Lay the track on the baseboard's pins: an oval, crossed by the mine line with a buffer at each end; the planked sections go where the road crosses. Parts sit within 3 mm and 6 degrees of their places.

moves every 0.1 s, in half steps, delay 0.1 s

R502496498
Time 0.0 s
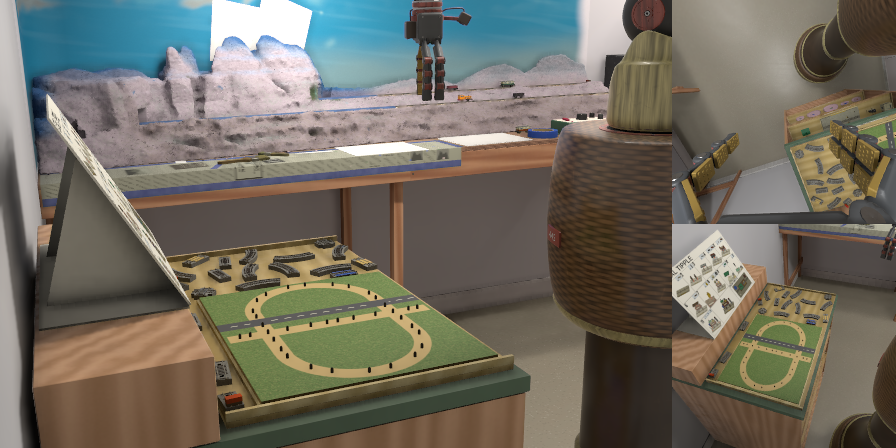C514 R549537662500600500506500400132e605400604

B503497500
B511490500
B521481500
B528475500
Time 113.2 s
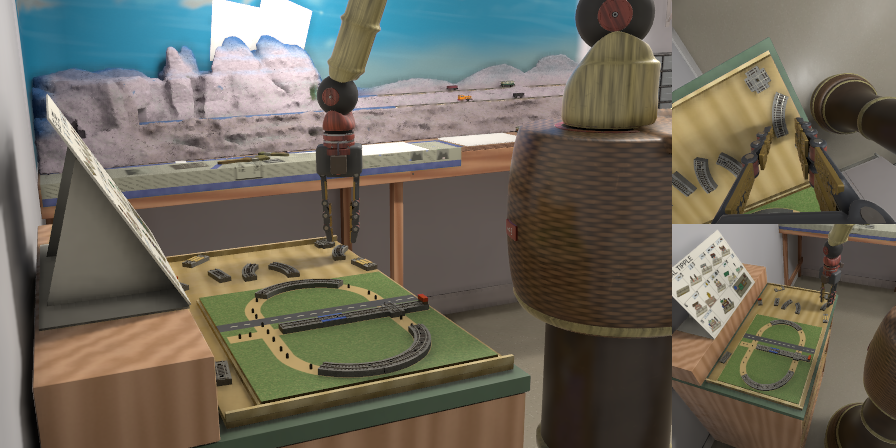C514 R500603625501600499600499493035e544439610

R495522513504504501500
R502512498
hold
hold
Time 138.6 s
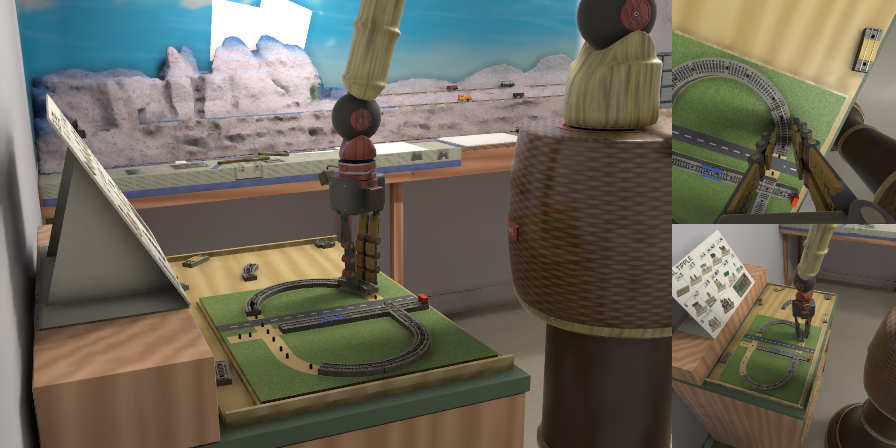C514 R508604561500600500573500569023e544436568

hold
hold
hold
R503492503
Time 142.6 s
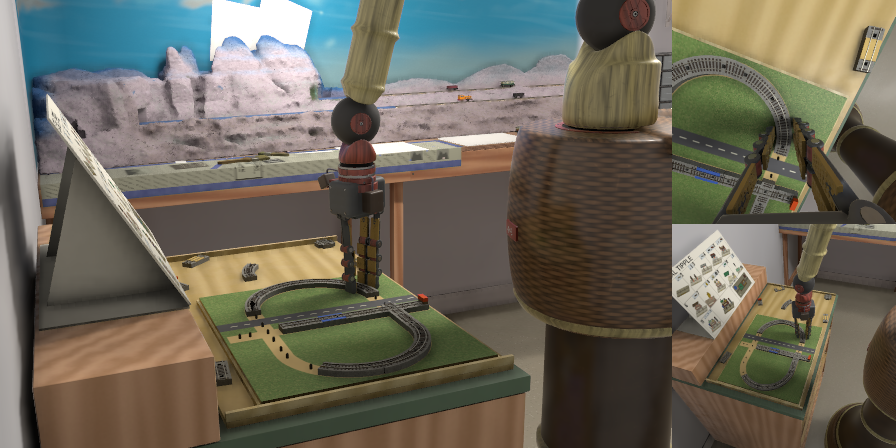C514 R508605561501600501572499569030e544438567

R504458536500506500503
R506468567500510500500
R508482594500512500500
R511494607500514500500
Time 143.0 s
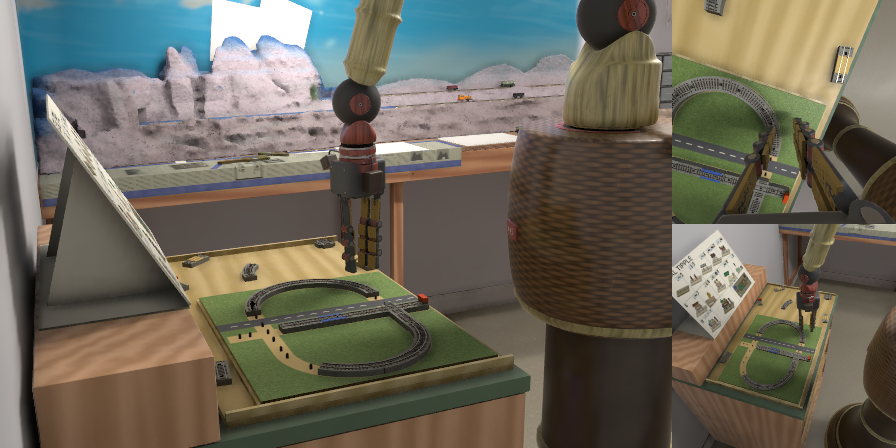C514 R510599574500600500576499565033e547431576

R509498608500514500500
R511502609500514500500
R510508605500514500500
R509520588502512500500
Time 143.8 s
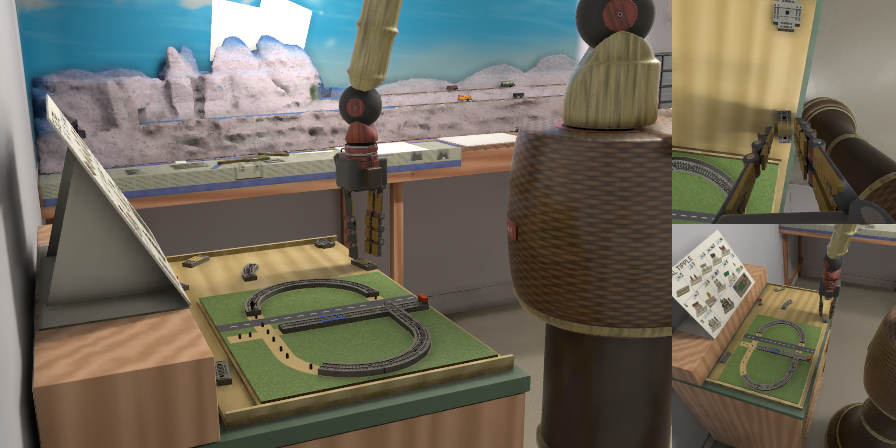C514 R512605605501600499585500553033e545437598

hold
hold
hold
hold
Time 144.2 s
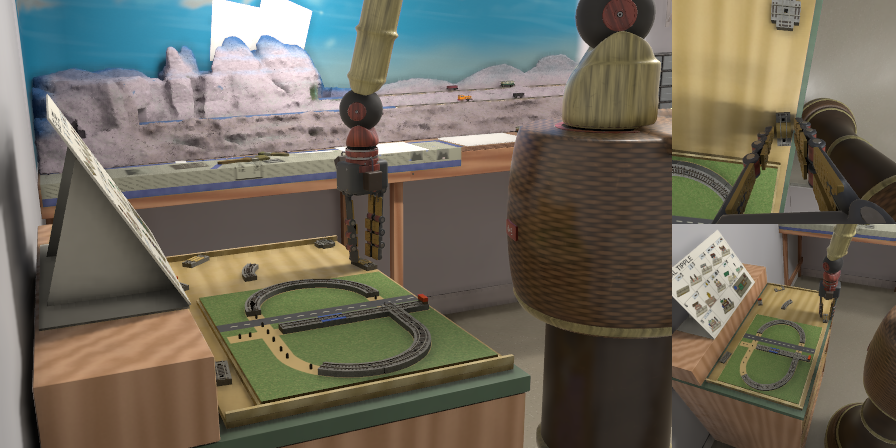C514 R512606605500600500585500553033e545437598

R500500498
R500506498
R502508498
R502508498
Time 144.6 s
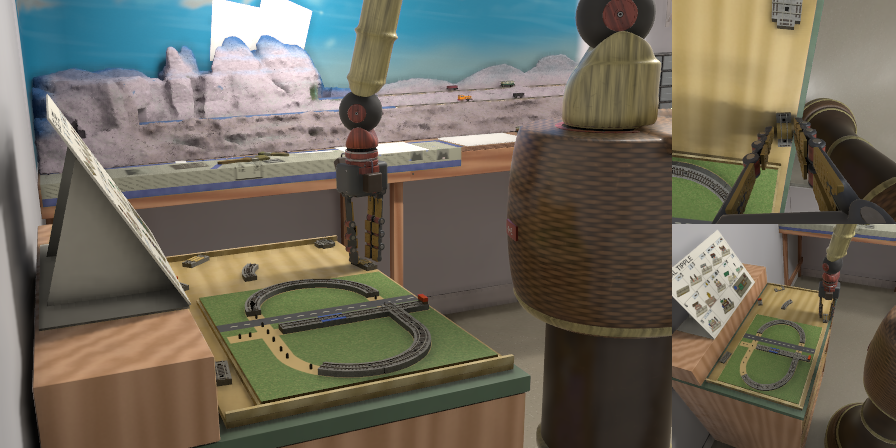C514 R512607605500600500585500553033e544438598

R502508500500502502483
R502506500
R504502501500500500500
hold
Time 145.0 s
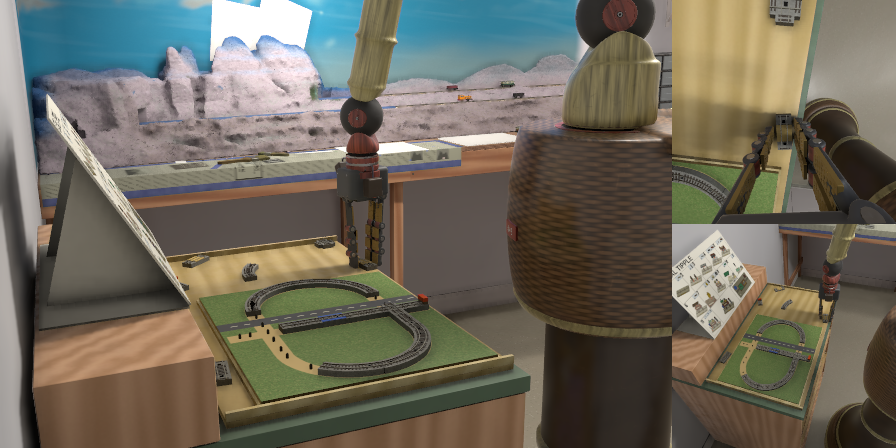C514 R512609605500600500586500552033e543440599

R502498498
hold
hold
hold
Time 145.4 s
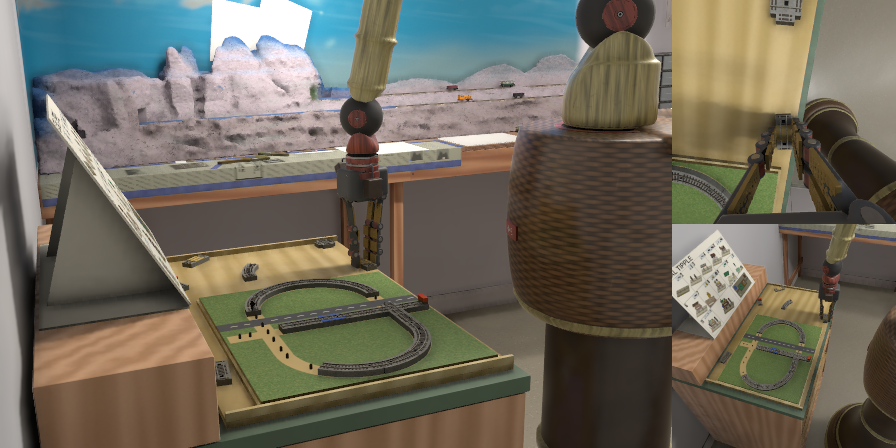C514 R512609605500600500585500552023e543440598

hold
hold
R502498500500500500490
hold
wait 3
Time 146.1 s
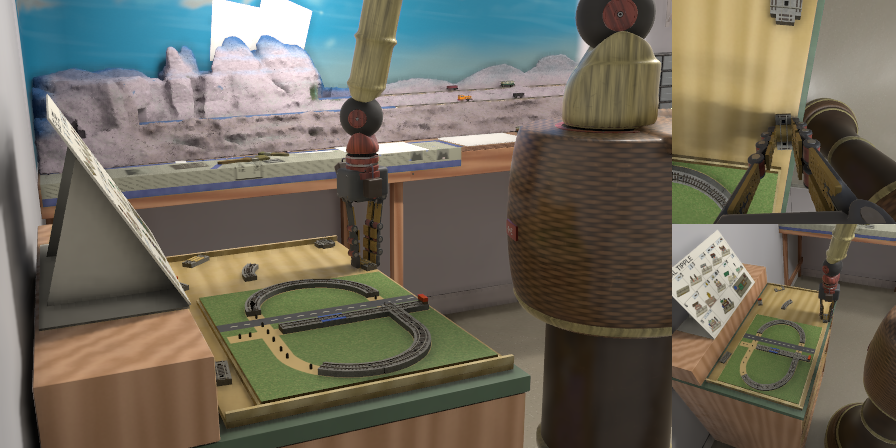C514 R512609605500600500585500552023e543440599

hold
R502488498
R503476497
R504458482500502500500
R507448461500504500500
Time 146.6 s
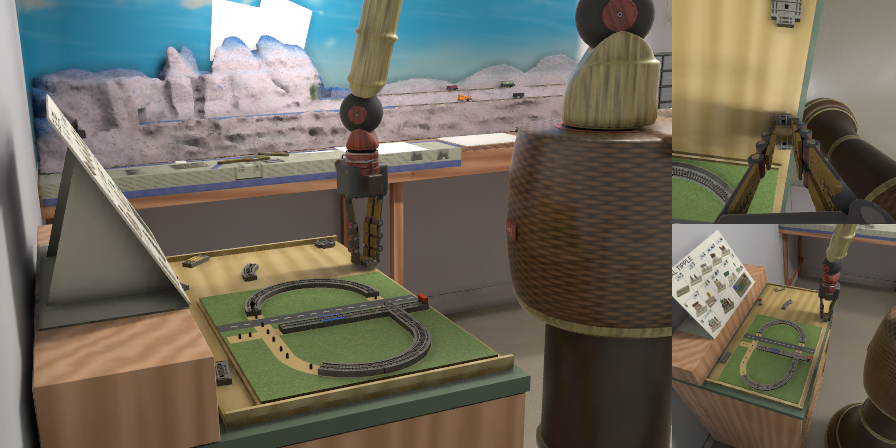C514 R512605604500600500586500552023e545436597

R507454430500506500500
R509470404500508500500
R510486392500510500500
R510496390498510500500
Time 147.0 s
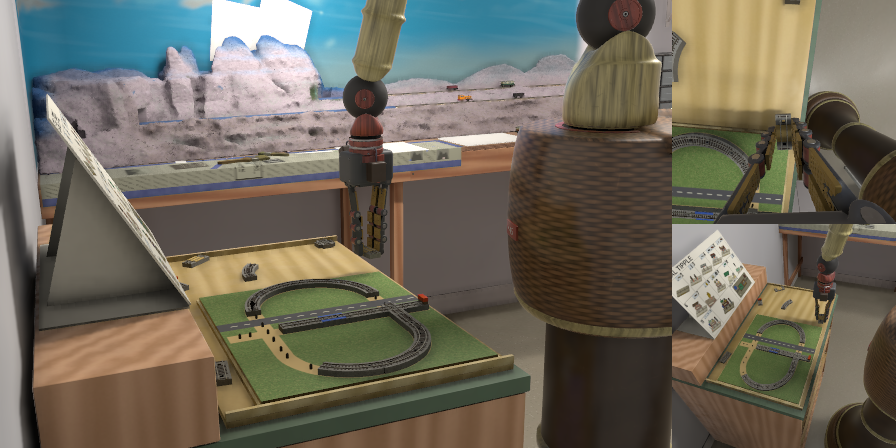C514 R513598586500600501588500547023e549430584

R510498390498508500500
R510498390498508500500
R512498390498510500500
R511500394496510499500
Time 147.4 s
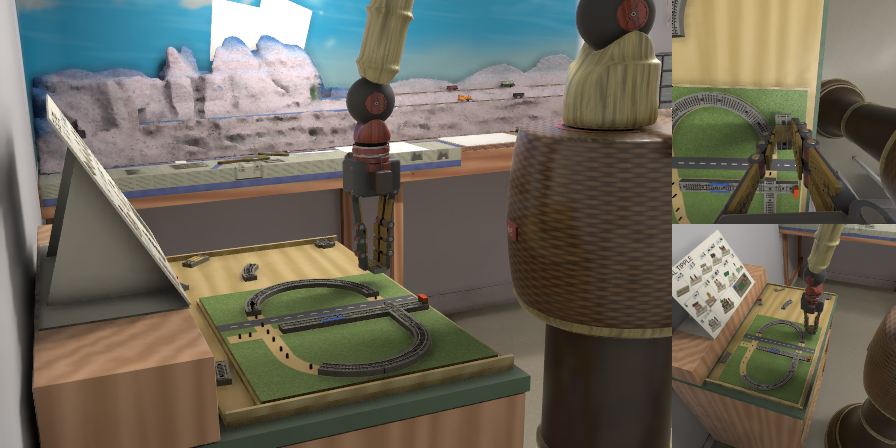C514 R515599563500600502591499541023e550430568

R511506406496508501500
R509512424498506500500
R505516452498504500500
R501516478
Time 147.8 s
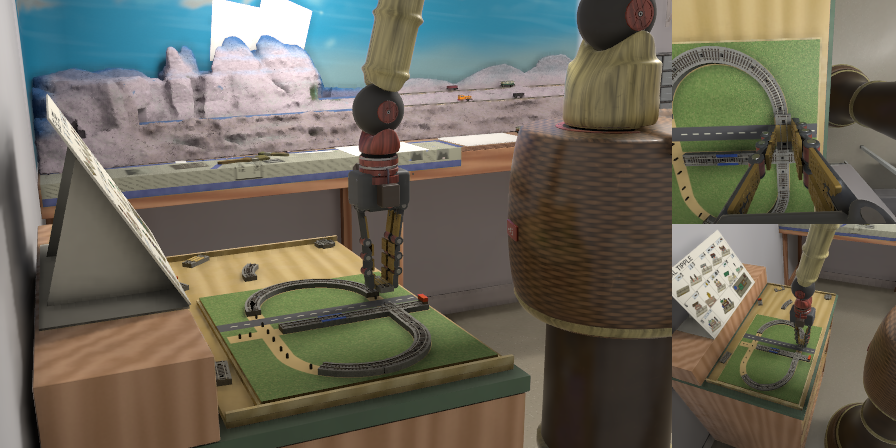C514 R517601546500600501593499537023e550433557

R503510497
hold
hold
hold
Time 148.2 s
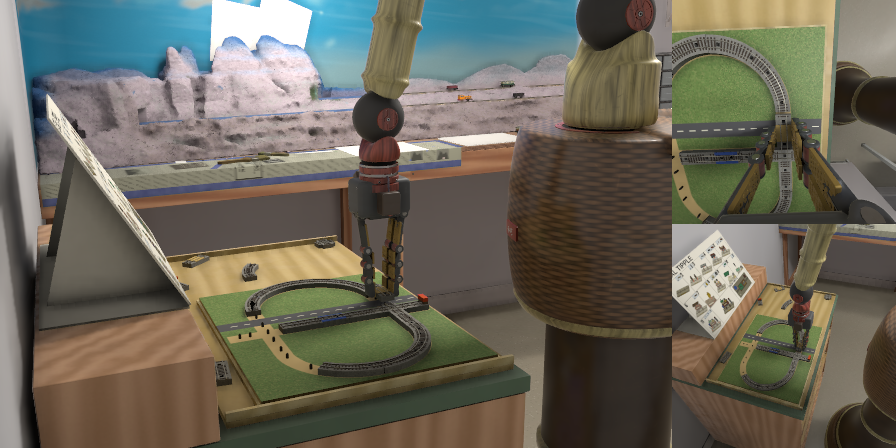C514 R517603546500600500593500536023e550434557

R500498500
R500500500
R500502502
R501506504
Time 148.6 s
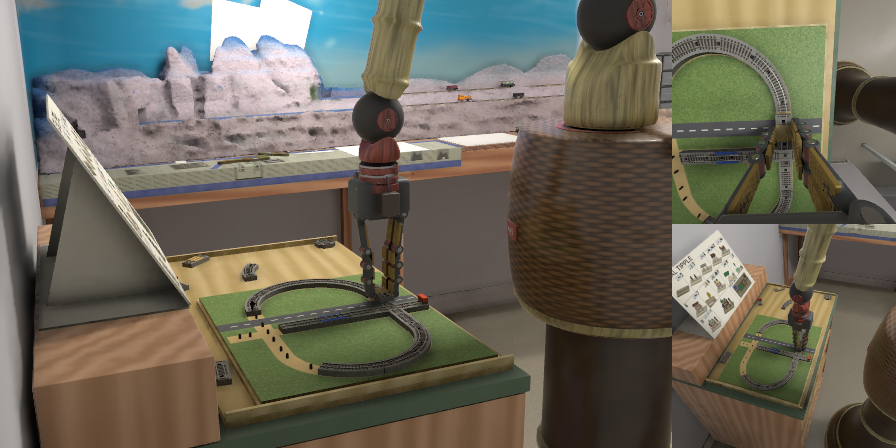C514 R517603545500600500593500536023e549434557

R501508504
R502508502500502502500
R502508500
R502508500
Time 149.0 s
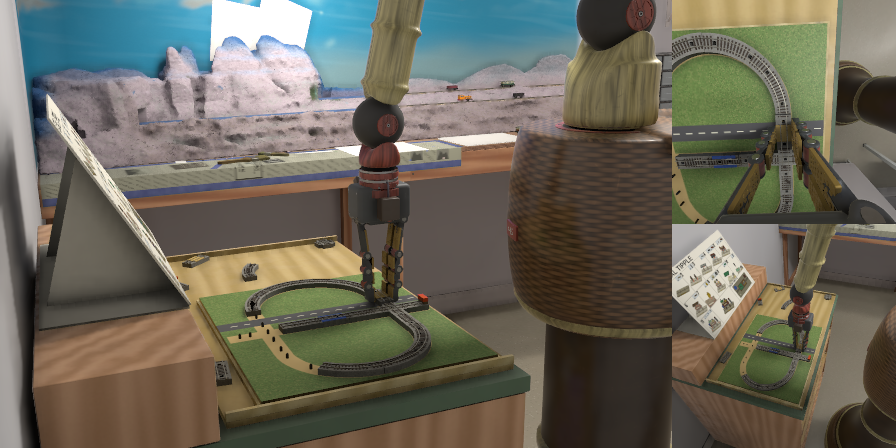C514 R517606546500600500593500536023e548436556

hold
R502496502
hold
hold
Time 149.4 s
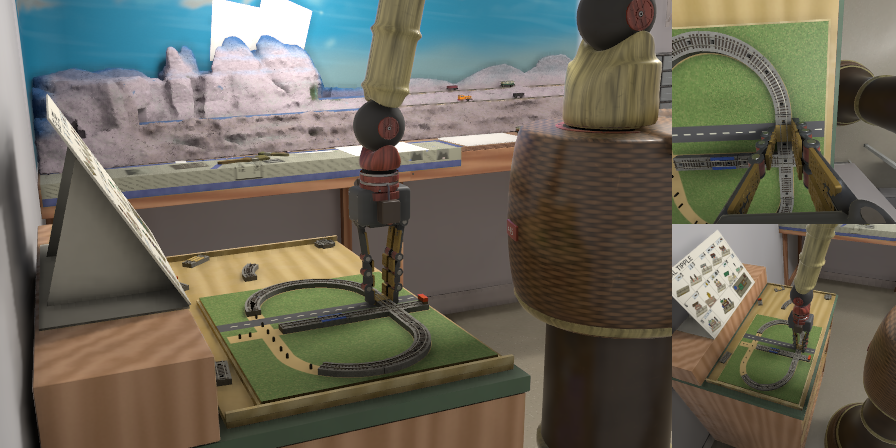C514 R517606546500600500593500536023e548437556

hold
hold
hold
R502498502500500500510
R502498500500500500507
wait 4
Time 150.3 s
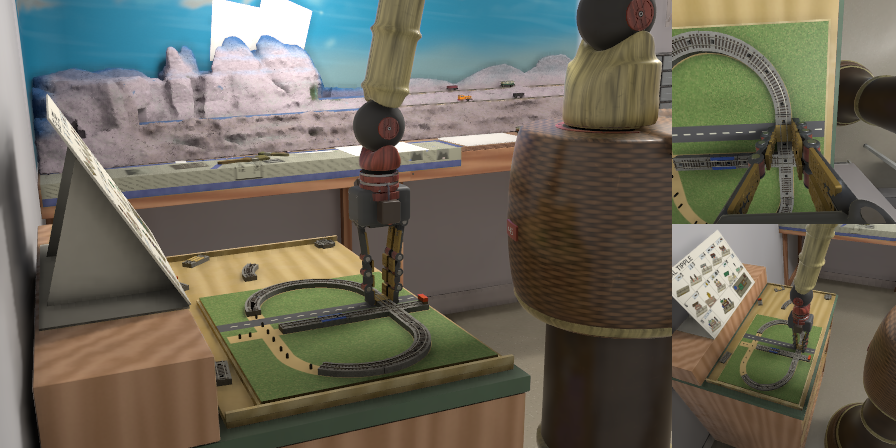C514 R517606545500600500593500536027e548437556

hold
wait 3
R501496504
hold
hold
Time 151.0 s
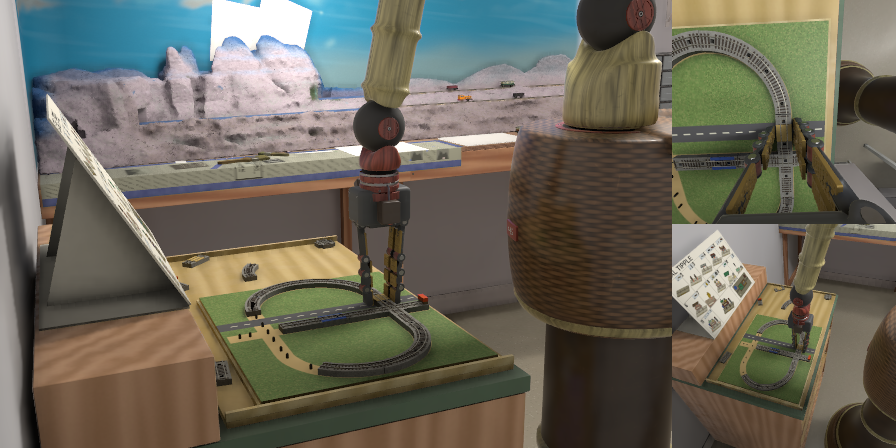C514 R517606546500600500593500536030e548437556

R503494503
R503484503
R501474506
R493464529500504500500
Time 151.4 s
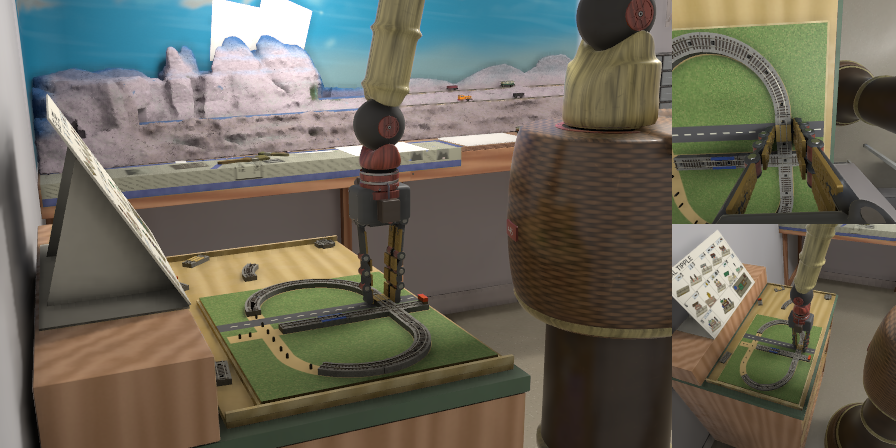C514 R517605546500600500593500536030e548436557

R487462557500510500520
R479472585498516500500
R475484603500520500500
R471494612500520500500
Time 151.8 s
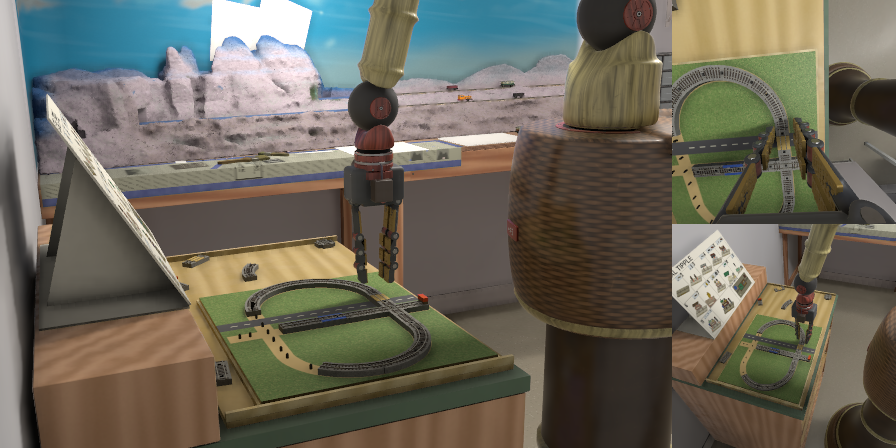C514 R513599559500600499596500528031e549431569

R471496612502520500500
R473498613502520500500
R473498611502520500500
R473498611502520500500
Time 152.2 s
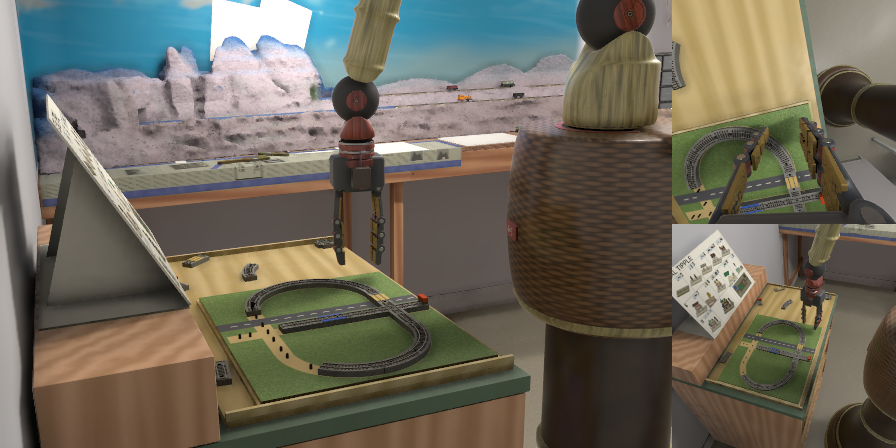C514 R507598582500600499599500514050e546432584

R473496613502520500500
R473498613502520500500
R471496612502522500500
R471498610502522500500
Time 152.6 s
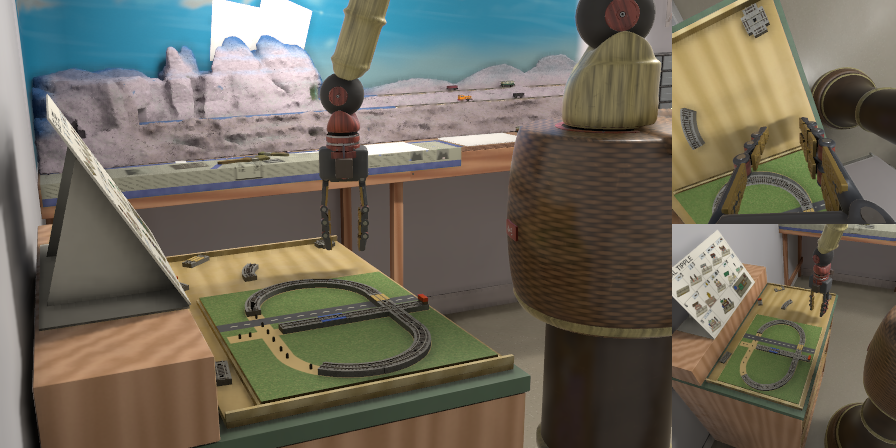C514 R501598605500600499600500499050e545434599

R471498610502520500500
R471500610502520500500
R472504608502520500500
R477516593504518501500
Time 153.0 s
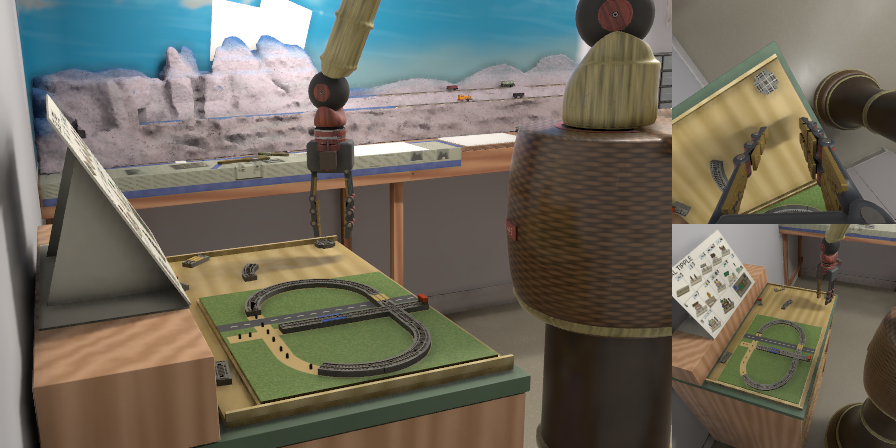C514 R496599625500600499599500486050e544437609

R482528574504514501500
R491530541502508500500
R495524515502504500500
R502512500
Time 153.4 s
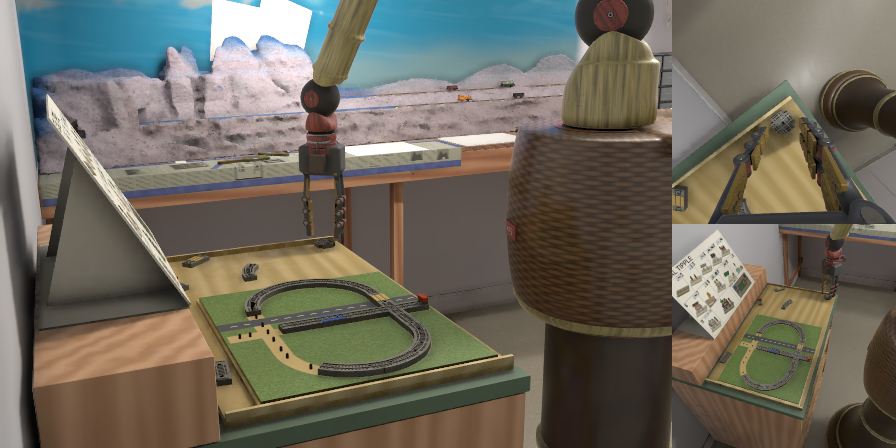C514 R491605642500600499597500476050e541446619

R503502497
hold
hold
hold
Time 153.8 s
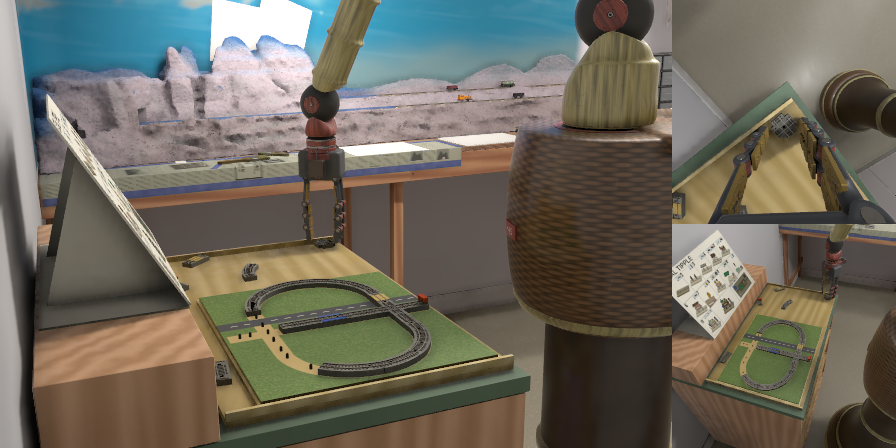C514 R491606642500600500597500475050e541446619

hold
R501496496
R501496494
hold
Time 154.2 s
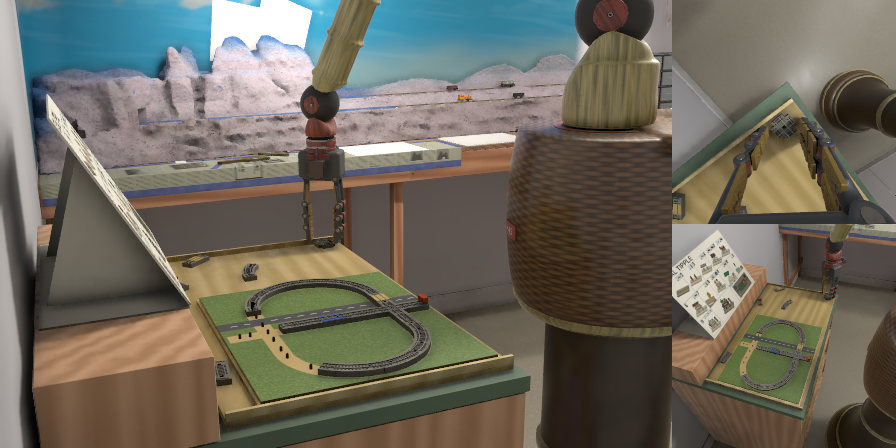C514 R491606641500600500597500475050e541446619

hold
hold
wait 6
R502500498
R502506498
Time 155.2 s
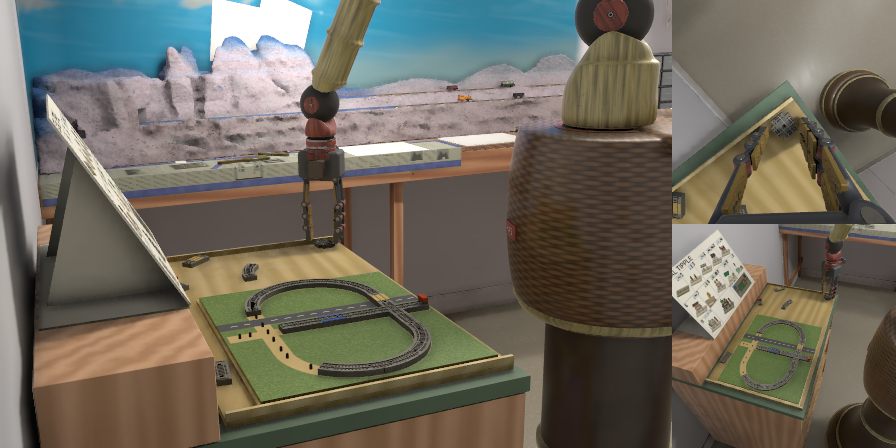C514 R491606641500600500597500475050e541446619

R502510498
R500508498
R500506498500500500487
R500502498
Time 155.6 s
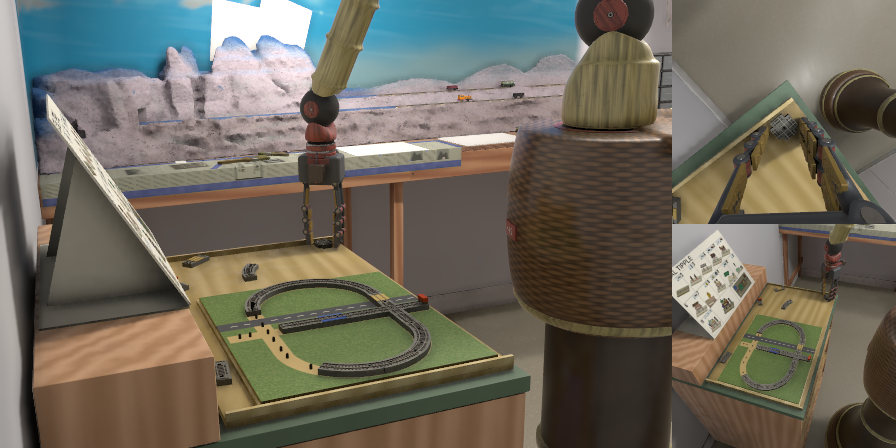C514 R491609641500600500597500475050e540448619

R502500498
R502498498
hold
hold
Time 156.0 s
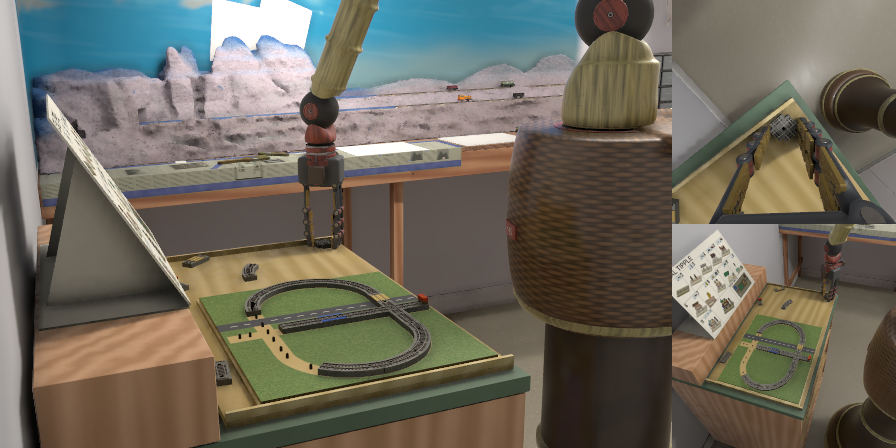C514 R491609641500600500597500475044e539449619

hold
hold
R502486498500500500490
R503472495500502500500
R498454479502510500500
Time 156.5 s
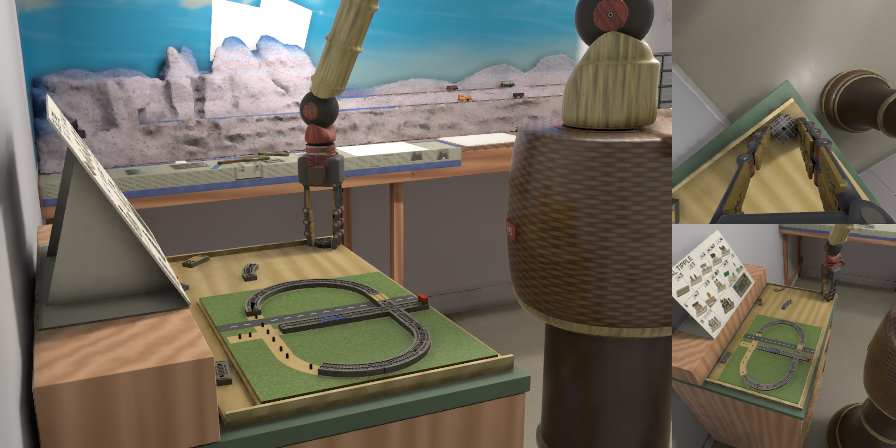C514 R491608641500600500597500475044e540447619

R495448456500518500500
R490456426500528500500
R487472403500536500500
R485488392500538500500
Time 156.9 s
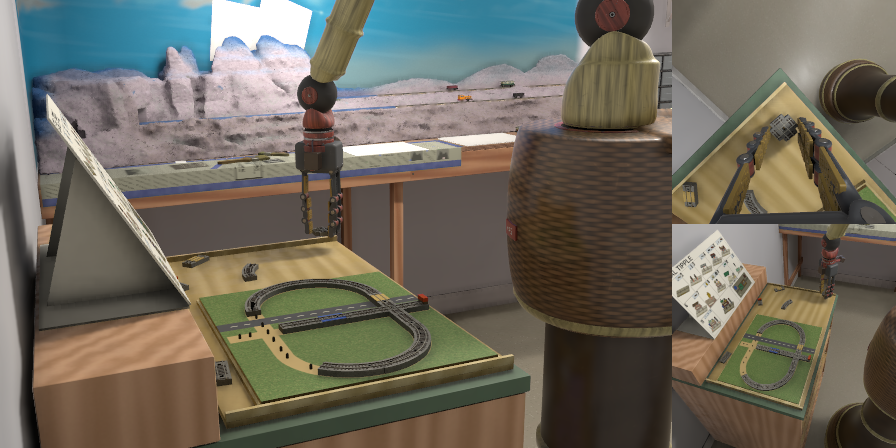C514 R489599630500600501592500460044e541440609

R483494392498538500500
R485498392498540500500
R485498394498540500500
R487496395498540502500
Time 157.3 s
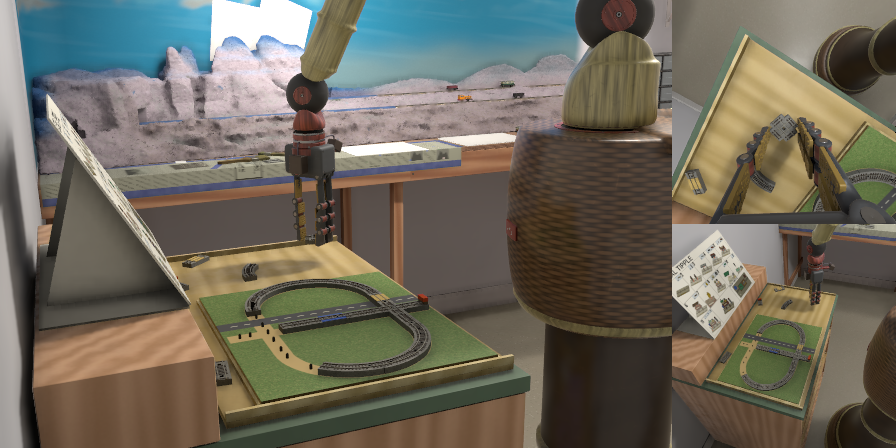C514 R486599608500600501577500436044e539439596

R485496392498540502500
R485496392498538500500
R485498392498538500500
R485498394498540502500
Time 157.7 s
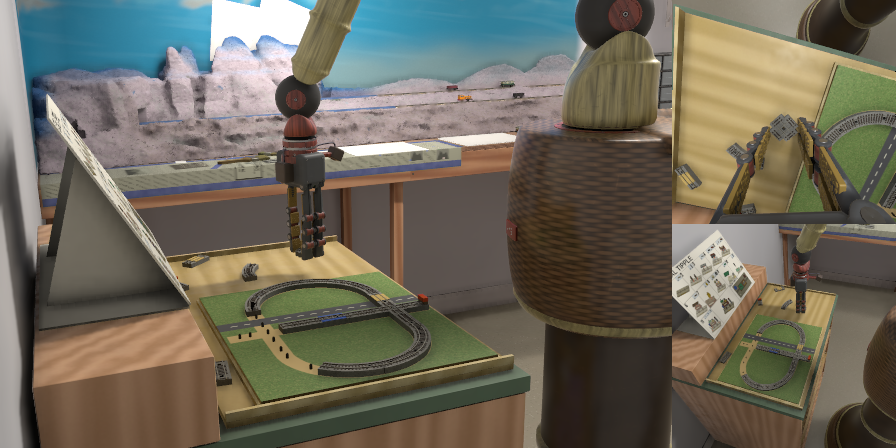C514 R482598585501600501556500417044e537439582

R484498396500540502500
R482496396498538500500
R485496394498538500500
R484498396498540502500
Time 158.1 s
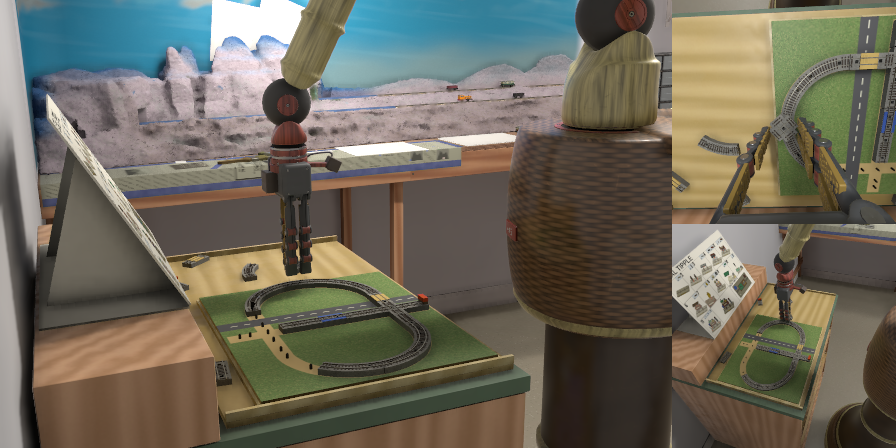C514 R478599563501600501530501405044e536441569

R484496396498540502500
R484496396498538500500
R484496396498538500500
R484498396498540502500
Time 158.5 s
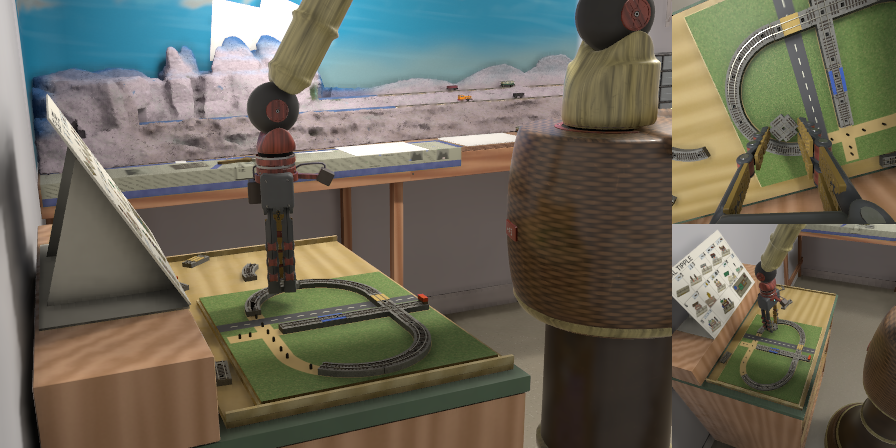C514 R475599541501600501502501400044e535445556

R484498398498538502500
R487504409498534500500
R490508426498530500500
R494516454498520502500
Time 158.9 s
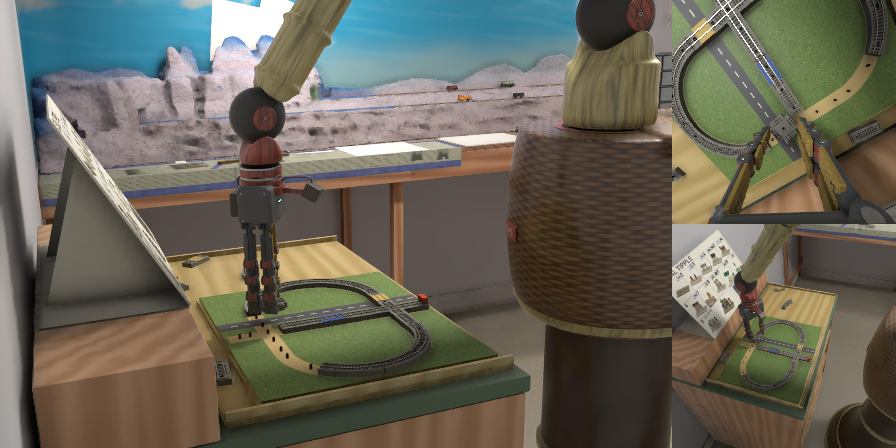C514 R471600520501600501476501403044e534451545

R497514479500510502500
R501508496
hold
hold
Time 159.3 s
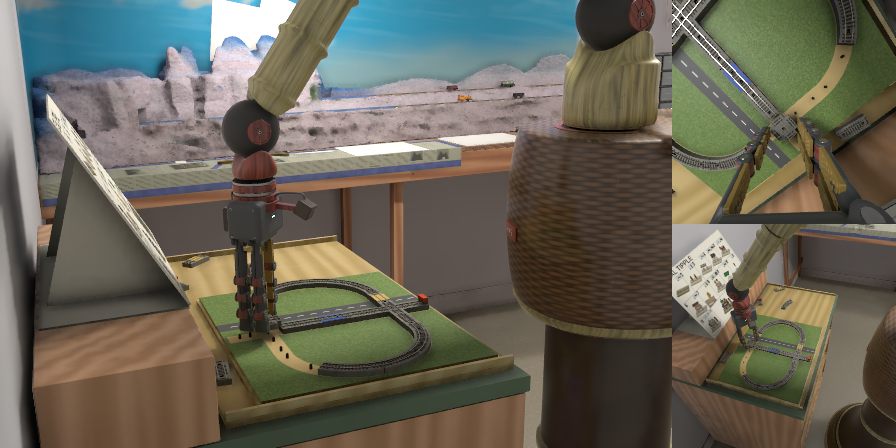C514 R470603515500600501469501405044e534453543

hold
hold
hold
R503496505
hold
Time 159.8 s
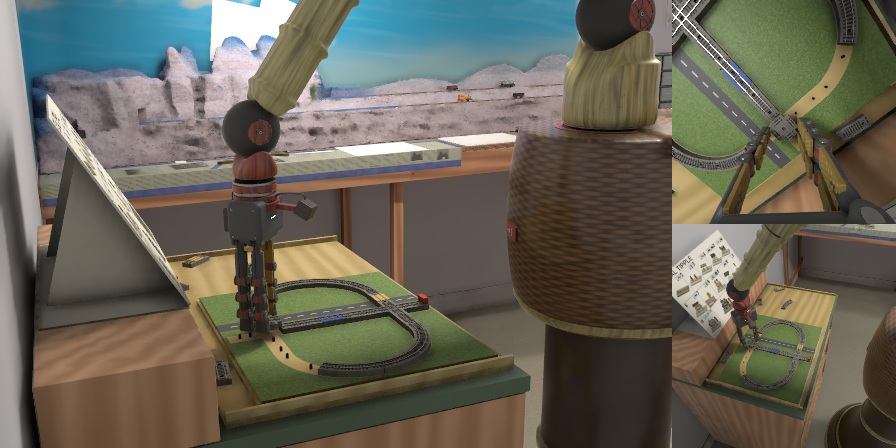C514 R470603515500600501469501405044e534453543

R503496505
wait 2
R502498502
R502500502498500502500
R502502502
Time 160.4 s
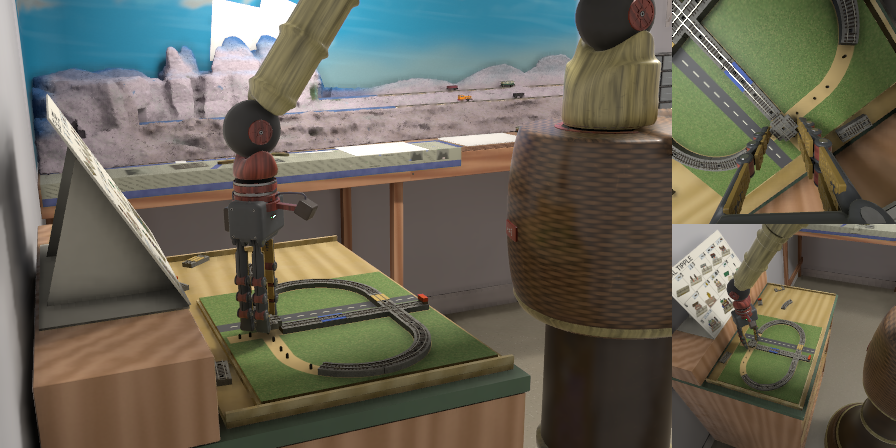C514 R470603516500600501469501405044e534454543

R503504503
R502506502
R503510503
R504508501
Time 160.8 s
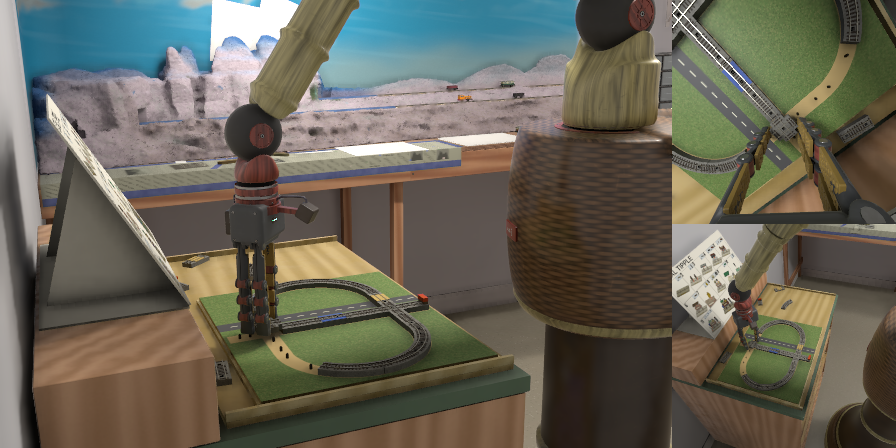C514 R470605516500600500469500405044e534454543

R504504501
hold
hold
hold
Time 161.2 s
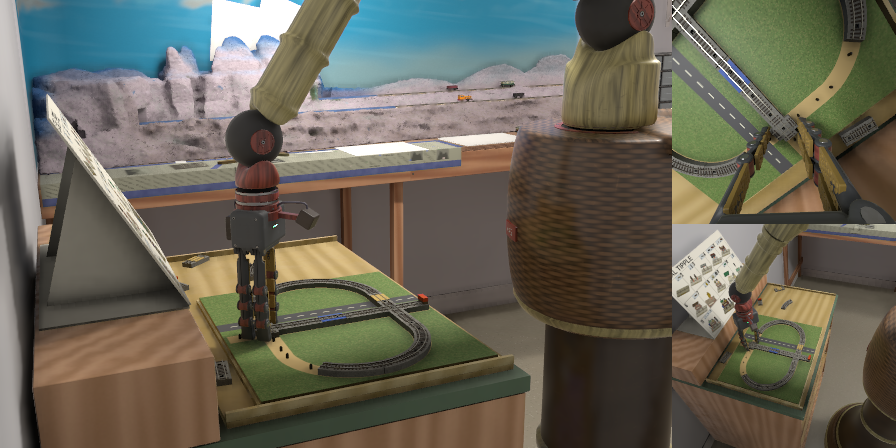C514 R471606516500600500469500405044e533456543

R502496502500500500510
R502496502500500500508
hold
hold
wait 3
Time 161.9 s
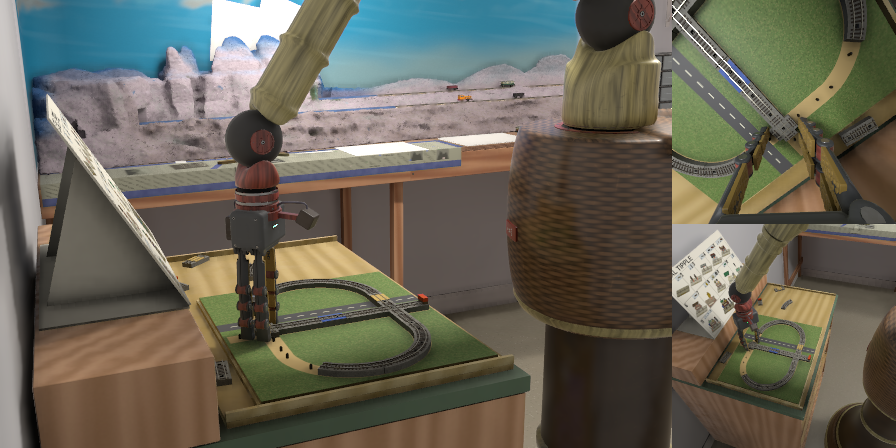C514 R470606516500600500469500405050e533456543

hold
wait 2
R504486501
R502476498
R497466487500492500500
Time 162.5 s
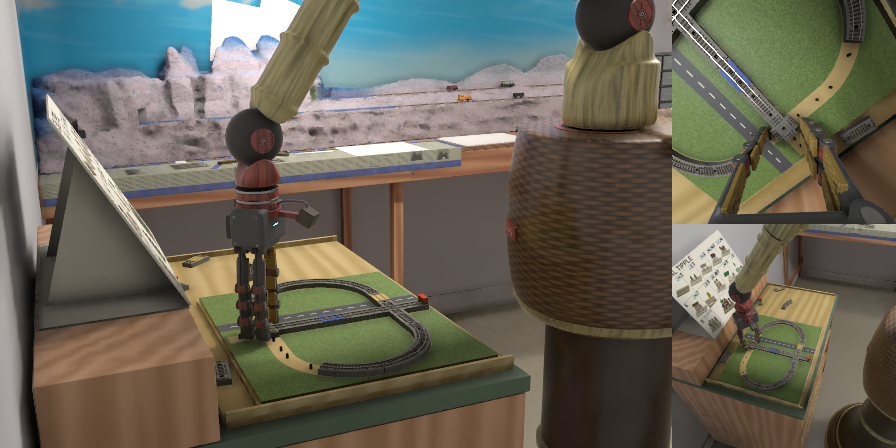C514 R471605516500600500469500405052e533455543

R490466473500482500512
R481470455500474500500
R478482442500468498500
R474490433500464500500
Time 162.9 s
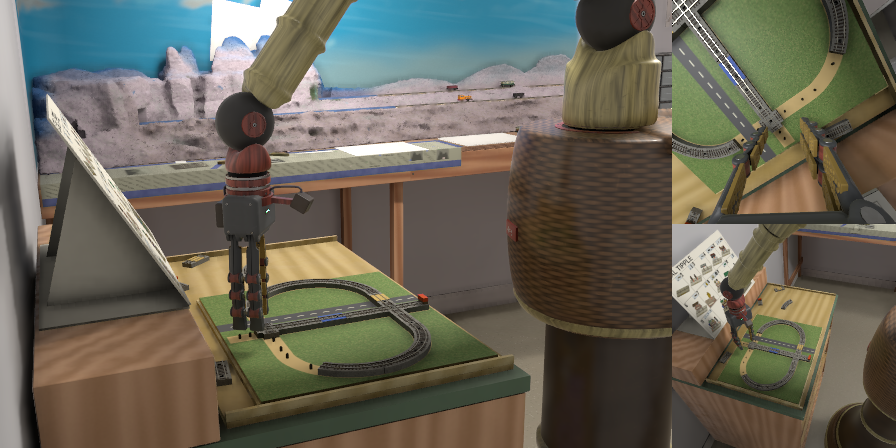C514 R467599507500600500486500401053e534455539

R472494432500464500500
R474502433500466500500
R475510437498466500500
R481520447498470502500
